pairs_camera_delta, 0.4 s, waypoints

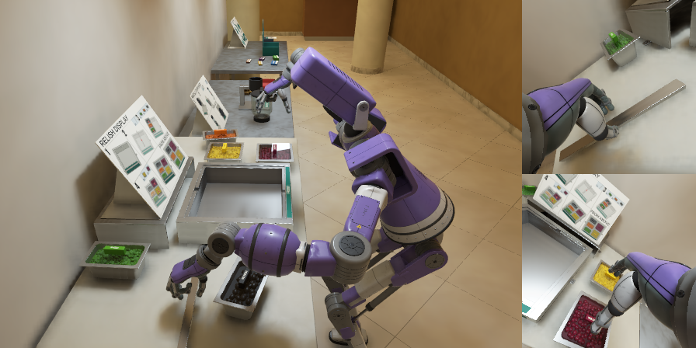R 50 -254 1535, 0 87 49, -100 -2 4, 96, tips 15 -12 123, 24 105 124, 6 106 125, -10 40 66. L -189 316 1023, 0 87 50, 100 0 0, 32, tips 15 -23 124, 24 -70 125, 6 -71 125, -10 -41 66. Base. Camera 817, 0 -87 -49

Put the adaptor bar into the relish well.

R: position x=+0 y=+0 z=+0 thumb thumb_x=+0 thumb_y=+0 thumb_z=+0 index index_x=-1 index_y=+0 index_z=+0 middle middle_x=+0 middle_y=+0 middle_z=+0 ring ring_x=+0 ring_y=+0 ring_z=+0 | L: position x=+0 y=+6 z=-2 rotation rx=-0.1 ry=-0.2 rz=+0.1 grip=+2 thumb thumb_x=+0 thumb_y=+1 thumb_z=+0 index index_x=+0 index_y=+0 index_z=+0 middle middle_x=+0 middle_y=-1 middle_z=+0 ring ring_x=+0 ring_y=+1 ring_z=+0
